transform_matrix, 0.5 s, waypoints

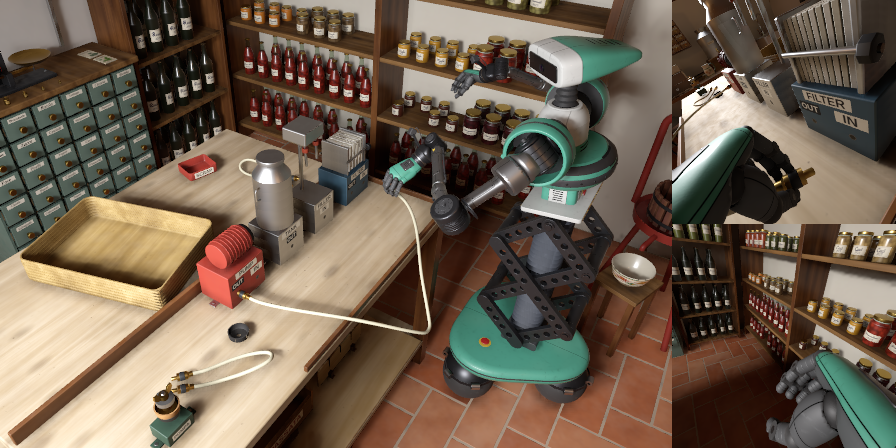R 510 -298 226, 48 26 -84, 63 -77 13, 31, tips 15 24 124, 21 70 126, 4 70 125, -12 70 122, -27 73 109. L 500 225 68, 29 3 -96, -39 -91 -14, 13, tips 16 -30 125, 22 -60 126, 4 -56 125, -13 -53 123, -29 -55 110. Base. Camera -261 1697 1192, 44 -65 -61, -83 -56 0
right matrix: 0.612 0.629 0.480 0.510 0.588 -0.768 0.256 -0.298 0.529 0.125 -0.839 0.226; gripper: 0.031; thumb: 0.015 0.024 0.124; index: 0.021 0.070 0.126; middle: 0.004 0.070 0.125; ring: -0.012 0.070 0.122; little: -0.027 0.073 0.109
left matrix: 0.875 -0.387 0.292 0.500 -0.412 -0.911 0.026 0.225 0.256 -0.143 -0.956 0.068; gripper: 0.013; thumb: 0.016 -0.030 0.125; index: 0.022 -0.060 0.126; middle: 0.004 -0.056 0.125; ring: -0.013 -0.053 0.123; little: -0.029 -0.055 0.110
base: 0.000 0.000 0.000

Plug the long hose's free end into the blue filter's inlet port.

right matrix: 0.612 0.628 0.481 0.509 0.590 -0.767 0.252 -0.294 0.527 0.130 -0.840 0.228; thumb: 0.015 0.023 0.124
left matrix: 0.936 0.130 0.326 0.539 0.122 -0.992 0.045 0.212 0.329 -0.002 -0.944 0.044; gripper: 0.000; thumb: 0.017 -0.057 0.115; index: 0.021 -0.045 0.121; middle: 0.004 -0.048 0.122; ring: -0.013 -0.050 0.122; little: -0.027 -0.052 0.109
base: 0.000 0.001 -0.001
